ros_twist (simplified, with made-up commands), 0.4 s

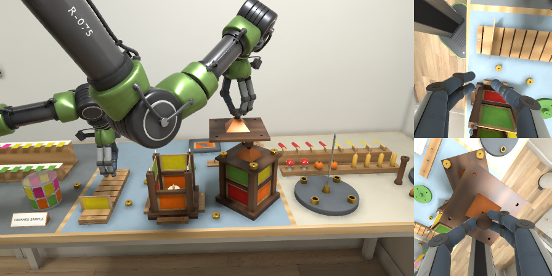R 585 -207 359, -1 -5 -100, -20 -98 6, 16, tips 0 -17 145, 12 16 146, -12 17 146. L 357 100 174, -8 -7 -99, 75 65 -11, 27, tips 0 23 146, 12 -22 146, -12 -21 146. Base. Camera -33 -633 624, 69 60 -42, 64 -77 -4

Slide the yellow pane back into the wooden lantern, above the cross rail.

right_twist: {linear: {x: 0.000, y: 0.001, z: 0.000}, angular: {x: 0.00, y: 0.00, z: 0.00}}
right_gripper: {position: 0.001}
right_thumb: {thumb_x: 0.000, thumb_y: 0.000, thumb_z: 0.000}
right_index: {index_x: 0.000, index_y: 0.000, index_z: 0.000}
right_middle: {middle_x: 0.000, middle_y: 0.000, middle_z: 0.000}
left_twist: {linear: {x: -0.090, y: 0.122, z: -0.123}, angular: {x: 0.04, y: -0.03, z: 0.00}}
left_gripper: {position: 0.027}
left_thumb: {thumb_x: 0.000, thumb_y: 0.000, thumb_z: 0.000}
left_index: {index_x: 0.000, index_y: 0.000, index_z: 0.000}
left_middle: {middle_x: 0.000, middle_y: 0.000, middle_z: 0.000}
cmd_vel: {linear: {x: 0.000, y: 0.000}, angular: {z: 0.000}}
